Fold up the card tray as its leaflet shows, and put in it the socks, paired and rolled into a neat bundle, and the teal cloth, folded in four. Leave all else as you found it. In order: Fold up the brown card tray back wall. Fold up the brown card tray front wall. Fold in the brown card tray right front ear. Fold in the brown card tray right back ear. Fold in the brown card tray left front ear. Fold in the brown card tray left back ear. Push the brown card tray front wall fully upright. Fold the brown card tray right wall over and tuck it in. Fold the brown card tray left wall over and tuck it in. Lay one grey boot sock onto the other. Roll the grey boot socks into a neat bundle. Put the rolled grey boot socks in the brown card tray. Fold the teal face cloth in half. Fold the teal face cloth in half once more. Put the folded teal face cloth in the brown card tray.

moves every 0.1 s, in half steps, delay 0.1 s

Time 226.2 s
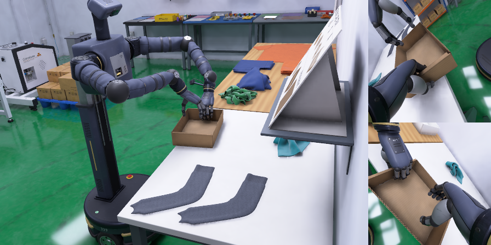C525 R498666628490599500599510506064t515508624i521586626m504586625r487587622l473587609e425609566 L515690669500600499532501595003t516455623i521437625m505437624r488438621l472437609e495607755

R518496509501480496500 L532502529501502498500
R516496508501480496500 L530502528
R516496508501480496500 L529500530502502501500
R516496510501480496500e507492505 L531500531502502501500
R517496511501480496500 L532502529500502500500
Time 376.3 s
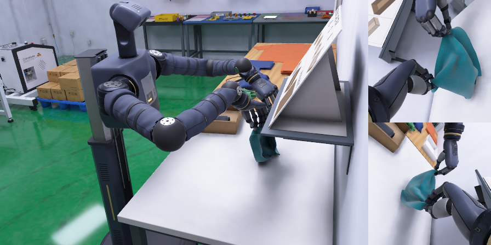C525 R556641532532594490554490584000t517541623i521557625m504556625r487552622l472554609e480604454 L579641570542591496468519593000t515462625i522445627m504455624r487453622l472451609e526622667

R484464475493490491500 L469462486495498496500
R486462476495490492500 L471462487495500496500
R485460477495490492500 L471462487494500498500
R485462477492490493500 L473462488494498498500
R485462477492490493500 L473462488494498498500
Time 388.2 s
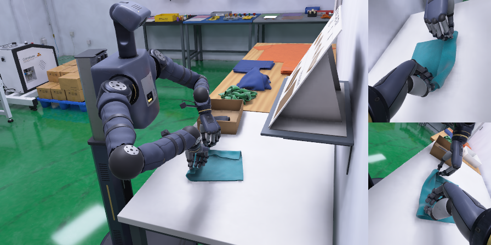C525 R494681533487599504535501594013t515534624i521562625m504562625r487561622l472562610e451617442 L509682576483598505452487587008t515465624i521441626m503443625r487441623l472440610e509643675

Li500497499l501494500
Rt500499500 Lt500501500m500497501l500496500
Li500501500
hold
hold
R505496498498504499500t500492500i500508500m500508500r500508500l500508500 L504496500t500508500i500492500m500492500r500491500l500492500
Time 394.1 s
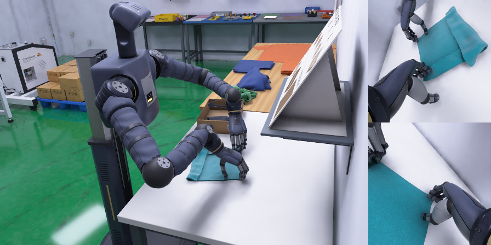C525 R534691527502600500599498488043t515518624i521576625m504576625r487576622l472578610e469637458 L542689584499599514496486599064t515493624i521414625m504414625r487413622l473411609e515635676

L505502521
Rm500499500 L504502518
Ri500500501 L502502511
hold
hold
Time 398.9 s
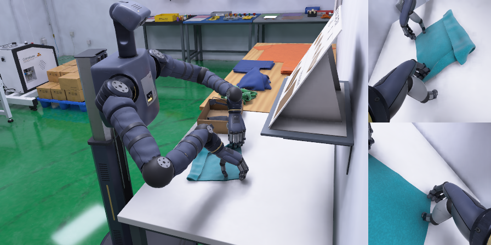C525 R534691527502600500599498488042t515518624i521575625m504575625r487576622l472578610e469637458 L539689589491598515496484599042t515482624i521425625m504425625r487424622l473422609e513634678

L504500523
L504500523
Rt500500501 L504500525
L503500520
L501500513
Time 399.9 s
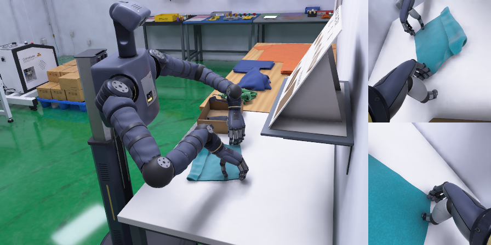C525 R534691527502600500599498488042t515518625i521575625m504575625r487576622l472578610e469637458 L540688597490598515494484599042t515482624i521425625m504425625r487424622l473422609e510631683

L503480497497478497500
L502480494495470496500
Ri500500501 L500486494495468496500e490490516
L501492492495468496500
L502496490498468495500
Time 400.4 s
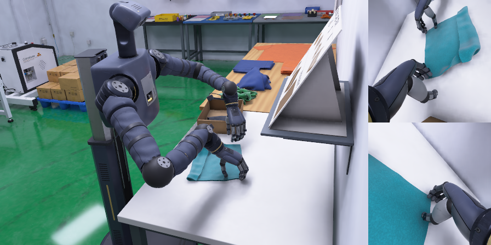C525 R534691527502600500599498488042t515518625i521576625m504575625r487576622l472578610e469637458 L541684596490599509471488595042t515482624i521425625m504425625r487424622l473422609e508629686

L500498487500468496500
Rt500499500 L499500485500468496500
L499500485498466493500
L501500485498466493500
L500500483498468495500
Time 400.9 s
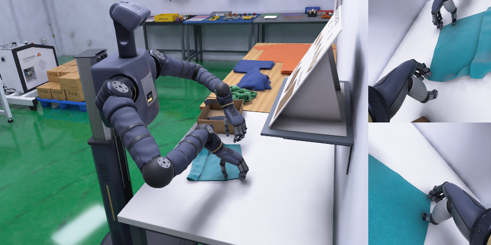C525 R534691527502600500599498488042t515518624i521575626m504575625r487576622l472578610e469637458 L541684592493600505443492582042t515482624i521425625m504425625r487424622l473422609e507632686

Ri500500499 L500500483498468495500
L500500487498468493500
L500500489498468493500
L500500489500468496500
Ri500500501 L500502489499468497500
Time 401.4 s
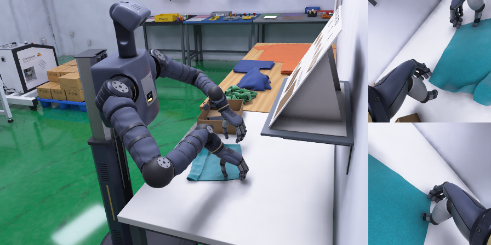C525 R534691527502600500599498488042t515518624i521575625m504575625r487576622l472578610e469637458 L541684588498600502419497559042t515482624i521425625m504425625r487424622l473422609e506639681

L499506491499466497500
L499508491500466496500
L499510491500468496500e503526474
L500514494500468496500
Rt499500500 L501518496499470497500
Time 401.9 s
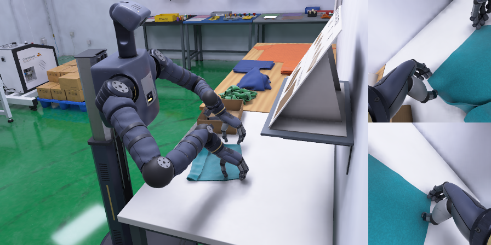C525 R534691527502600500599498488042t515518624i521575626m504575625r487576622l472578610e469637458 L541686586500600500406500534042t515482624i521425625m504425625r487424622l473422609e507645676

L499526497499476497500
L500530500501484498500
L498522499500492500500
Ri500500499
Lt500499501
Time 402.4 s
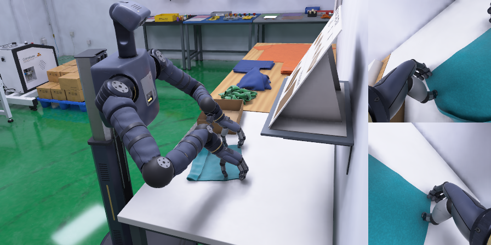C525 R534691527502600500599498488042t515518624i521575625m504575625r487576622l472578610e469637458 L541691586502600499402502518042t514482624i521425625m504425625r487424622l473422609e505651671

hold
Rt500504500i500497500m500496500r500496500l500498500 Lt501496501i500504500m500504500r500505500l500504500
Rt500505500m500495500r500495500l500497499 Lt501495500i500505500m500505500
Ri500497501m500495500r500495500 Lt501494500i500505500m500505500r500505500l500505500
Rt500505500i500497501m500495500r500495500l500496500 L502506501t501494500i500505500m500505500r500505500l500505500
Ri500496500m500495500r500495500l500494500 Lt501494500i500505500m500505500r500505500l500505500
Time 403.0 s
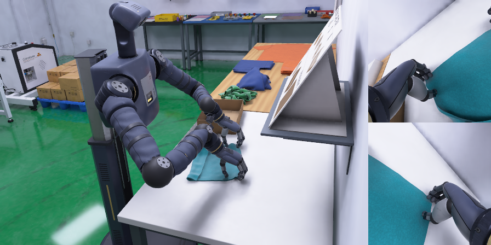C525 R534691527502600500599498488035t515522624i521572625m504570625r487571622l472574609e469637458 L541691586502600499402502518034t514479625i521430625m504430625r487430622l473427609e505651671

Rt500505500i500494500m500495500r500495500 Lt501494500i500505500m500505500r500505500l500505500
Rt500505500i500494500m500495500r500495500l500495500 Lt500494500i500505500m500505500r500506500l500505500
Rt500505500i500495500m500495500r500495500l500495500 Lt500494500i500505500m500505500r500506500l500505500
Rt500505500i500494500m500495500r500495500l500495500 Lt500494500i500506500m500505500r500506500l500505500
Rt500506500i500494500m500495500r500495500l500495500 Lt500493500i500506500m500505500r500506500l500505500
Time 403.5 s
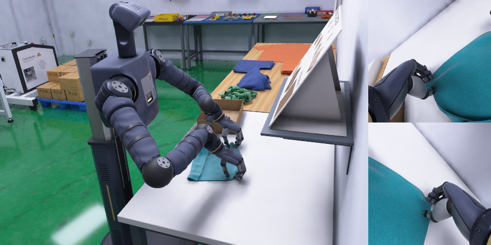C525 R534691527502600500599498488021t515527625i521564626m504562625r487563622l472566609e469637458 L541690586502600499402502518019t515472625i521437626m504438625r487439622l472435609e505651671

Rt500506500i500494500m500495500r500495500l500495500 Lt500493500i500506500m500505500r500506500l500505500
Rt500506500i500494500m500495500r500495500l500495500 Lt500493499i500506500m500505500r500506500l500505500
Rt500506500i500494500m500495500r500494500l500495500 Lt500492499i500506500m500506500r500506500l500505500
Rt500507500i500493500m500495500r500494500l500495500 Lt500497499i500507499m500507499r500506500l500506500
Rt500508499i500492499m500494500r500494500l500495500 Li500508499m500508499r500506500l500506500
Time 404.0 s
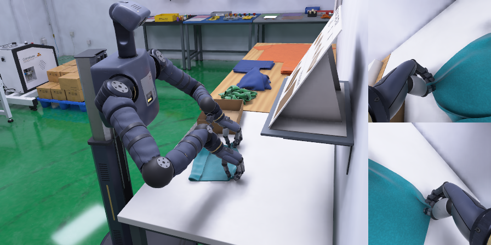C525 R534690527502600500599498488009t515532625i521557626m504555626r487554622l472558609e469637458 L541690586502600499402502518006t515466625i521445626m504444627r487448622l472443609e505651671

Rt501504499i500491498m500494500r500494500l500495500 Li500507498m500508499l500506500
Rm500493499l500495500 Lm500508498
Rt501511497m500497498l501495500 Lt500492498i499503499m500503498l501503500
Rt501516496i499492497 Lt500487496i499505498m500503497
Rt502519495i498491497m501497498 Lt501484495i499507497m501504497
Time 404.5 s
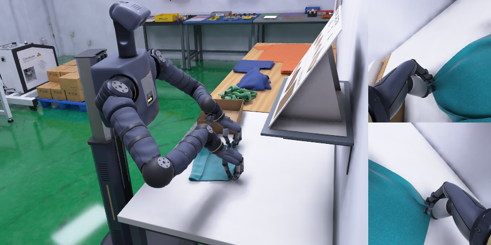C525 R534690527502600500599498488004t514532626i522552626m504551626r487547622l472550609e470637458 L541690585502600499402502518004t515468625i521449626m504448626r487453622l472451610e505651671

Rm501496498
Lt501485496
Rt502517495
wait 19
R499498497498500499500 L500498500501500498500
R499486497 L500486500
R499472497499500497500 L501472498501502498500
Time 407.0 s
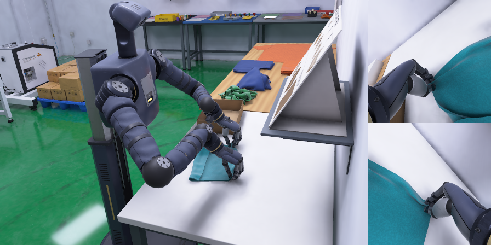C525 R534690527503600499599497488002t514535625i521553626m504552626r487547622l473549609e469637458 L541690586503600499402503518003t516466625i522448626m504447626r487453622l473451610e505651671

R498460499500500496500 L501458498500502496500
R498456499500500494500e505480493 L501456498500502494500
R500458500500502494500 L501456496500502494500
R501458498498502493500 L506458496499502491500e517486495
R501458496497502490500 L507458494499502491500
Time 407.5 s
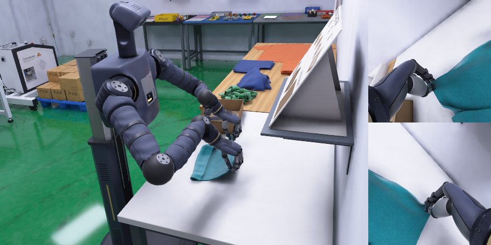C525 R534678526508600499599492487002t514536625i521553626m504552627r487547622l473549609e470633456 L542678585508600499402509520003t516465625i522448626m504447626r487453622l473451610e509649670

R505458493497502490500 L508458495499502491500
R507460492500502489500 L509458493500504489500
R509460493500502489500 L512460491500504489500
R509460493497500490500 L512460490498502489500
R510460491497500490500 L515460488498502489500
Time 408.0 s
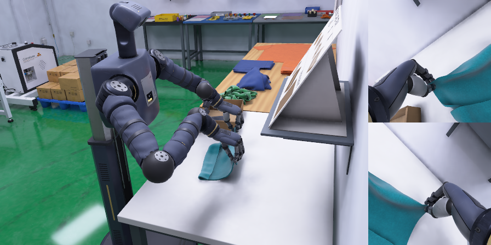C525 R536667524518598497597482486001t514536625i521553626m504552626r487547622l473549609e471630455 L545667582518598497404518522003t516465625i522448626m504447627r487453622l473451610e512646668

R510460489498502489500e501480492 L515460488499502491500
R510460489500502489500 L514460490499502491500
R512460490500502489500 L516460491498504489500
R511460493499502491500 L514460490498504489500e517482494
R509458493497502490500 L514460490499502491500
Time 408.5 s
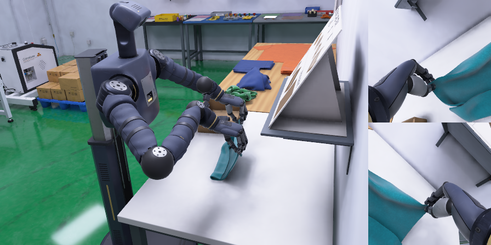C525 R539656521527596495595473484001t514537625i521553626m504552626r487547622l473549609e471625453 L549656580527596495407528524003t516465625i522447626m504447627r487453622l473451610e517643665

R509460493497502490500 L514462492499502491500
R510462491497502490500 L514460492499502491500
R509460493499502491500 L512458491497502490500
R509460493499502491500 L514460492497502490500
R509460493499502491500 L514460490499502491500
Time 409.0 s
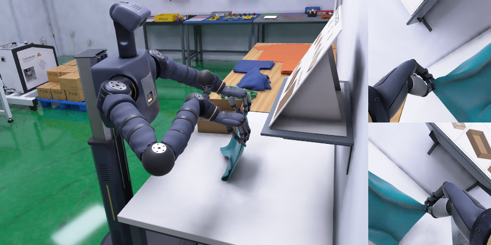C525 R542646519534594493592465483001t514537625i521553626m504552626r487547622l473549609e472623452 L553646577534594493410535525003t516465625i522447626m504447627r487453622l473451610e520640662

R512460491499502491500e503480497 L514462490499502491500
R510460491497502490500e505478498 L514460490497502490500
R510460491497502490500 L514460492497502490500
R509460493499502491500 L514460492499502491500
R512460491499502491500 L514460490499502491500
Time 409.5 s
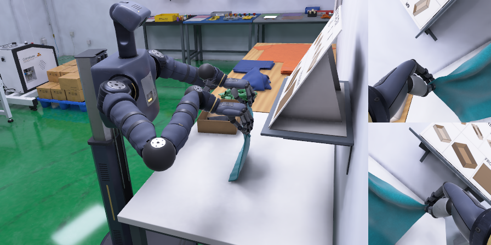C525 R545634517543590491588456482001t514537625i521553626m504552627r487547622l473549609e473618452 L558634575542590491414543527002t516464625i522447626m504447627r487453622l473451610e524635659

R512462491499502491500 L514460490499502491500m500506497e514478492
R510462491499502491500 L514462490497502490500e513478494
R508468495498502493500 L513470494498502493500
R506478496498502495500 L508480496500502496500
R503488499 L505488498499500497500
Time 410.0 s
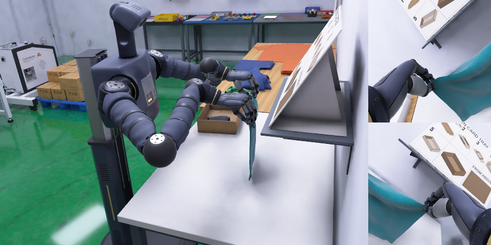C525 R548625515548587489585450481001t514537625i521553626m504552627r487547622l473549609e474615451 L561625573548587489417549528002t516464625i522447626m504447627r487453622l473451610e527631657

hold
R500500500
hold
hold
hold
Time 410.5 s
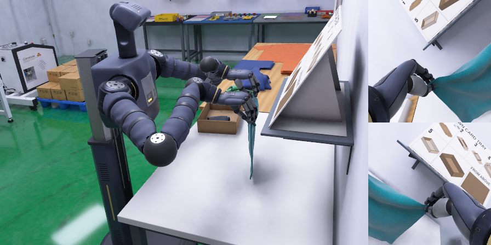C525 R548625515549587489585450481001t514537625i521553626m504552627r487547622l473549609e474615451 L562625572549587489418550527002t516464625i522447626m504447627r487453622l473451610e527631657

hold
hold
hold
hold
hold
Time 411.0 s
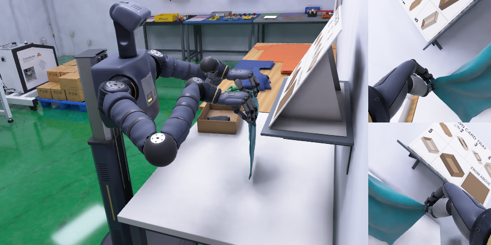C525 R548625515549587489585450481001t514537625i521553626m504552627r487547622l473549609e474615451 L562625572549587489418550527002t516464625i522447626m504447627r487453622l473451610e527631657

hold
hold
hold
hold
hold
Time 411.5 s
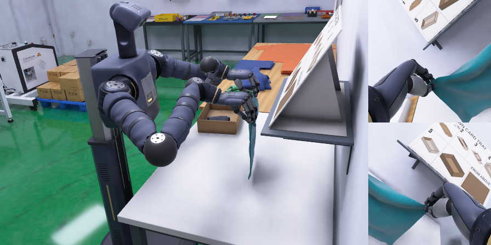C525 R548625515549587489585450481001t514537625i521553626m504552627r487547622l473549609e474615451 L562625572549587489418550527002t516464625i522447626m504447627r487453622l473451610e527631657

hold
hold
hold
hold
hold
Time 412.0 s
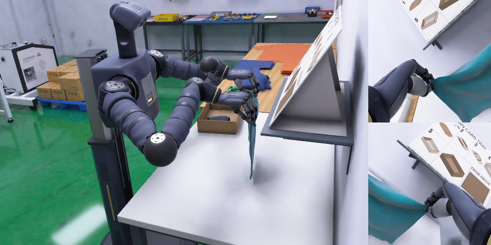C525 R548625515549587489585450481001t514537625i521553626m504552627r487547622l473549609e474615451 L562625572549587489418550527002t516464625i522447626m504447627r487453622l473451610e527631657

hold
hold
hold
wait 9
R507504498 L507506498
R517512495 L518512498
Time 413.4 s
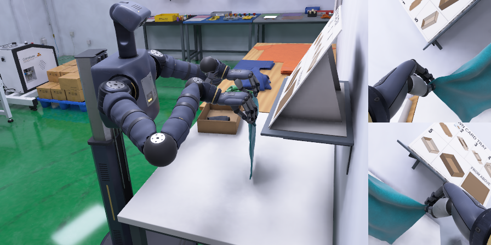C525 R548625515549587489585450481001t514537625i521553626m504552627r487547622l473549609e474615451 L562625572549587489418550527002t516464625i522447626m504447627r487453622l473451610e527631657

R524522494 L524522498
R526528493502500501500 L527528497501500503500
R521530495 L522528498
R512528496501500503500e497506501 L513528499
R503528499500500504500e496504499 L504530501500500504500
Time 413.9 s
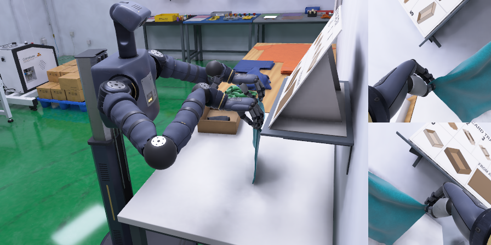C525 R554631513548587489585451481001t514537625i521553626m504552627r487547622l473549609e473618452 L567631571547587490417548528002t516464625i522447626m504447627r487453622l473451610e526633658

R496528500501500509500e498502499 L495528502501500509500
R487528501502500511500 L486528503502500511500
R478526502502500511500 L477528504502500511500
R473528505502500511500 L473526505502500511500
R471526504502500511500 L473526505502500511500
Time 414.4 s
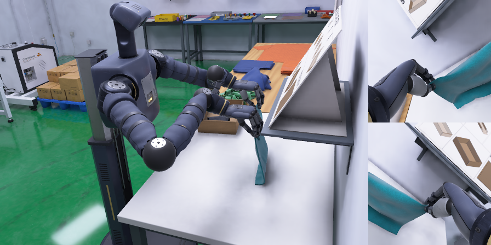C525 R552639513541591491589458480001t514537625i521553626m504552627r487547622l473549609e472619452 L565639572541591491413541528002t516464625i522447626m504447627r487453622l473451610e524636659

R473526505503500514500 L475526506504500512500
R475526506503500514500 L475526506503500514500
R476526506502500511500 L475524506503500514500
R477524504502500511500 L476524506504500512500
R475524504503500514500 L477526504502500511500
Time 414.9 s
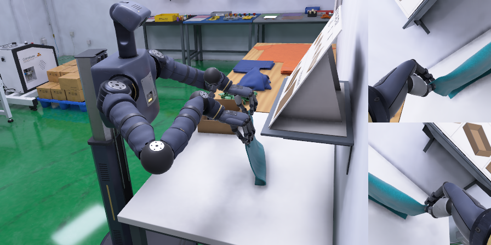C525 R544646515531595493593469479001t514537625i521553626m504552627r487547622l473549609e471621451 L558646574530595493409530529003t516464625i522447626m504447627r487453622l473451610e522638659

R475524506503500514500 L475526504501500513500e496504505
R475526506501500513500 L475524506503500514500
R476524506502500511500 L476524506504500512500
R475524506504500512500 L475524506504500512500
R475524506503500514500 L475524506503500514500
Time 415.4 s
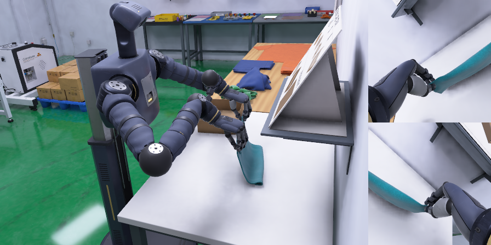C525 R536653517518598496596481478001t514536625i521553626m504552626r487547622l473549609e469623451 L550654575518598496406518530003t516465625i522447626m504447626r487453622l473451610e520641660

R475524506501500513500 L475522506501500513500
R475524506502500511500e496500499 L474524507501500513500
R474524507504500512500 L474524507504500512500
R473522505503500514500 L475522506504500512500
R473522505501500513500 L473522505502500511500
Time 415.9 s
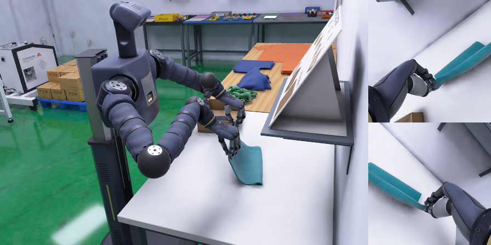C525 R529660518506600499597494478001t514536625i521553626m504552626r487547622l473549609e468624451 L542660577506600499405506530003t516465625i522447626m504447626r487453622l473451610e518643661

R473522505502500511500 L472524507501500513500
R472522507502500511500 L472522507503500514500
R472522507503500514500 L472522507503500514500
R472522507503500514500 L472522507504500512500
R472522507501500513500 L472520507504500512500
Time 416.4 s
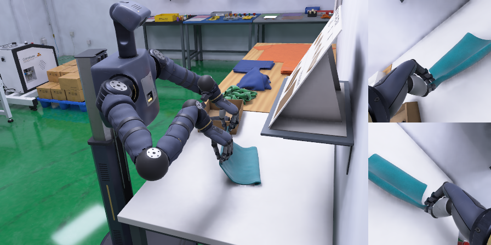C525 R522665520496600501597504478001t514536625i521552626m504552626r487547622l473549609e467626451 L535666579495600501405495530003t516465625i522448626m504447626r487453622l473451610e516646661

R472520507502498511500 L470520506501500513500
R471520509502498511500 L472520507502500511500
R476516506502500511500 L476516506503500510500
R483510505 L483512505502500507500
R491504501501500503500 L493506502500500504500
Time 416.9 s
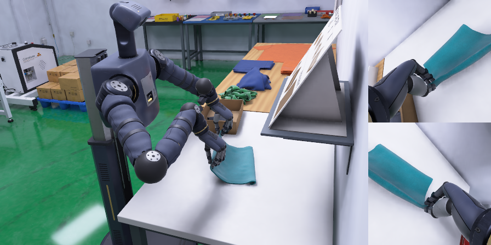C525 R514671522484599503596516479001t514536625i521552626m504552626r487547622l473549609e466628451 L527671581484599504406484530003t516465625i522448626m504447626r487453622l473451610e513649662

R496502500
hold
hold
R504492500499500497500 L503492499499500497500
R509482499498500495500 L507482498498500493500
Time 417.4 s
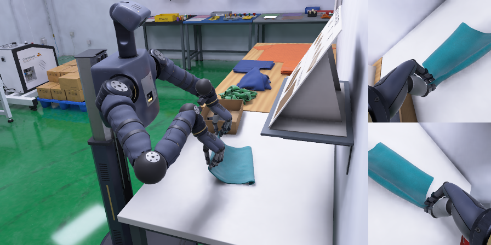C525 R513672522484599503596517479001t514536625i521552626m504552626r487547622l473549609e465628451 L527672581483598504406482530003t516465625i522448626m504447626r487453622l473451610e513649662

R514470497497500490500 L513470499498500489500e516484497
R517464495499500487500e506482496 L518464496497500486500e517482495
R518462496497500484500e506480496 L518462496497500486500e515484495
R520462497497500484500 L518462496497500486500
R521464495497500486500 L521464495497500484500
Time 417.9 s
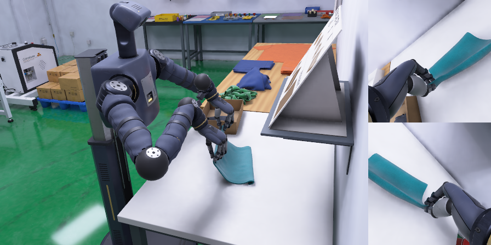C525 R518663521495600501598505478001t514536625i521552626m504552626r487547622l473549609e467625451 L531663580494600501405494530003t516465625i522448626m504447626r487453622l473451610e516646661

R521464495497500486500 L521466495497500484500
R523466496497500484500 L521466495497500486500
R523466496497500484500 L523464496497500486500
R524466494497500486500 L524466494497500484500
R524466494497500486500 L524468494497500484500
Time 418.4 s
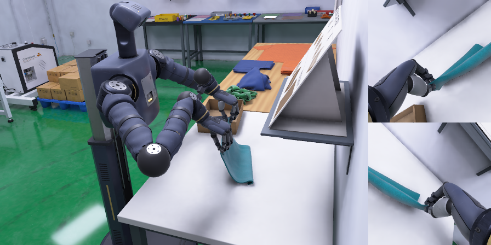C525 R525653519510600498597490479001t514536625i521553626m504552626r487547622l473549609e469621450 L538653578510600498405510530003t516465625i522447626m504447626r487453622l473451610e520641660

R525468494497500486500 L525468494497500486500
R525466494497500486500 L525466494496500488500
R525466494497500486500 L525466494496500488500
R525466494497500486500 L527466495497500486500
R528466493499500487500e504486500 L528466493499500487500
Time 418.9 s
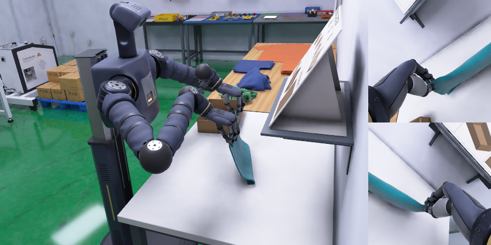C525 R532645518521598495595478479001t514536625i521553626m504552626r487547622l473549609e470619451 L545645577521598495407521530002t516465625i522447626m504447627r487453622l473451610e522638659

R530468494498500489500e508480501 L528468493498500489500
R530472494496500488500e508484501 L530470494496500488500
R530474494497500486500e506492502 L532472495497500486500
R531476492499500487500e503496503 L532476495499500487500
R532478493498500489500 L531480492498500489500
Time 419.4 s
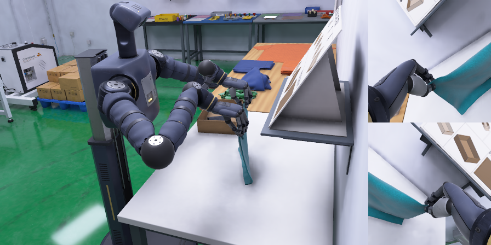C525 R540636516532594493592467480001t514537625i521553626m504552626r487547622l473549609e472616451 L554636575532594493410533529002t516464625i522447626m504447627r487453622l473451610e525635658

R535484492498500489500 L532484493496500488500e502488501
R535488492498500489500 L537486492497500486500e502490507
R537490492497500486500 L539490493498500489500
R537490492496500488500 L537492492498500489500
R532494493499500491500 L532494493497500490500
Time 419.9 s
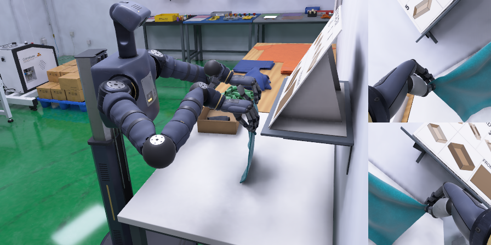C525 R550632514543590490588456481001t514537625i521553626m504552626r487547622l473549609e473616451 L564633573542590491414542528002t516464625i522447626m504447627r487453622l473451610e526632658

R524496494498500493500 L523496496498500493500
R511498498500500496500 L511498498
hold
hold
hold
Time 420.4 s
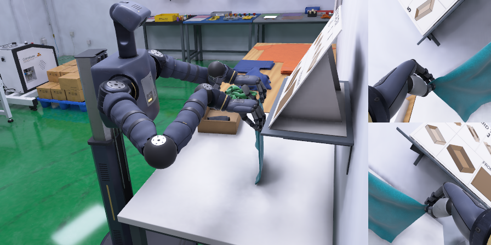C525 R555632513546588490586453481001t514537625i521553626m504552627r487547622l473549609e474617452 L568632571545589490416546528002t516464624i522447626m504447627r487453622l473451610e526632658

hold
hold
hold
hold
R500500500
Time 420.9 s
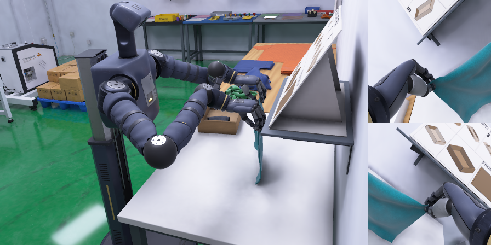C525 R555632513546588490586453481001t514537625i521553626m504552627r487547622l473549609e474617452 L568632572545589490416546528002t516464624i522447626m504447627r487453622l473451610e526632658

hold
hold
hold
hold
hold
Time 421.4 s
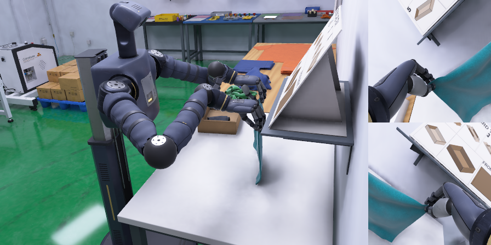C525 R555632513546588490586453481001t514537625i521553626m504552627r487547622l473549609e474617452 L568632572545589490416546528002t516464624i522447626m504447627r487453622l473451610e526632658

hold
hold
hold
hold
hold
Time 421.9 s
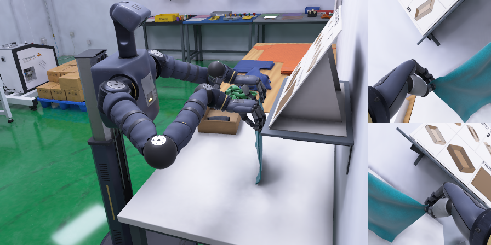C525 R555632513546588490586453481001t514537625i521553626m504552627r487547622l473549609e474617452 L568632572545589490416546528002t516464624i522447626m504447627r487453622l473451610e526632658

hold
hold
hold
R497488501 L493502502
R493476502499500502500 L484504503500500504500
R488472504500500504500 L473508505502500507500
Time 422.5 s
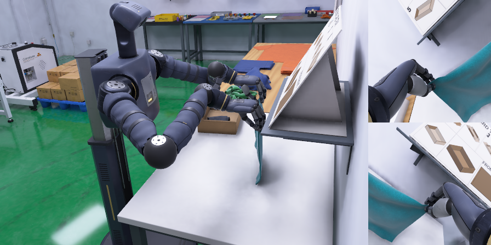C525 R555631513546588490586453481001t514537625i521553626m504552627r487547622l473549609e474616452 L568632572545589490416546528002t516464624i522447626m504447627r487453622l473451610e526633658

R483478505502500505500 L468512505503500510500
R475492506502500507500 L468516507502500511500
R466506507502500511500 L468516507501500513500
R463512508503500514500 L468514507503500514500
R463514508503500514500 L468510507503500514500e503496499
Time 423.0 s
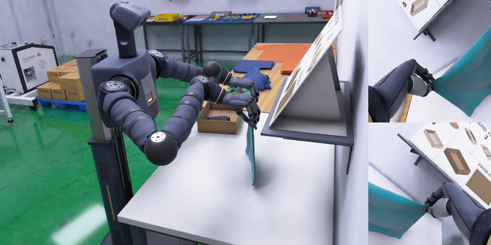C525 R549627514540591491589459480001t514537625i521553626m504552626r487547622l473549609e474614452 L559636573537593492412538529002t516464625i522447626m504447627r487453622l473451610e525634658

R463514508503500516500 L468508507503500514500
R465510508503500516500e501490498 L469506508503500514500
R468506507503500516500 L470506506503500516500
R469506508503500516500 L472508507505500517500
R471508509503500516500 L474510507505500515500
